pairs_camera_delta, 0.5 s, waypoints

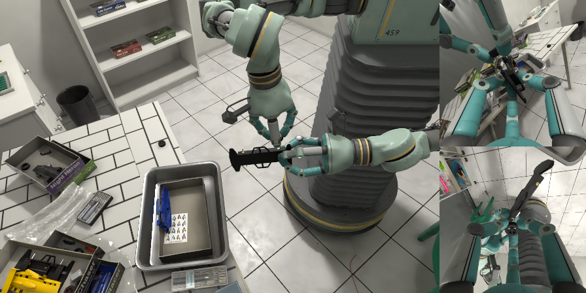R 124 -22 620, 26 66 70, 3 -73 68, 19, tips 0 -17 147, 13 8 146, -17 11 147. L 146 24 655, -97 7 25, 12 -73 67, 5, tips 0 18 146, 4 -5 142, -6 -5 141. Camera 1468, -8 -67 -74

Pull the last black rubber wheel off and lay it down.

R: position x=-45 y=-15 z=+23 rotation rx=+0.9 ry=+2.4 rz=+3.5 grip=-15 thumb thumb_x=+1 thumb_y=+8 thumb_z=-4 index index_x=-8 index_y=-4 index_z=-4 middle middle_x=+13 middle_y=-9 middle_z=-7 | L: position x=+0 y=+0 z=+0 rotation rx=+0.1 ry=-0.1 rz=+0.0 grip=+16 thumb thumb_x=+0 thumb_y=-29 thumb_z=-18 index index_x=-22 index_y=+20 index_z=-25 middle middle_x=+21 middle_y=+18 middle_z=-23
